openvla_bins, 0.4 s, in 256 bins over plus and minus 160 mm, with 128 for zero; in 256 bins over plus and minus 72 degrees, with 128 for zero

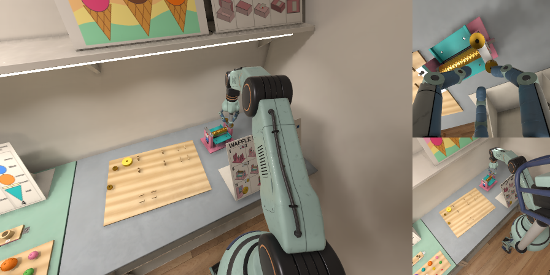R 129 -92 893, 0 69 72, 86 36 -35, 38, tips 0 -27 147, 24 13 146, -24 14 146. Base. Camera 754, 0 -69 -72

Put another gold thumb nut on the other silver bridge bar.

128 128 128 128 128 128 69 128 128 128 128 128 128 128 128 128 128 172 128
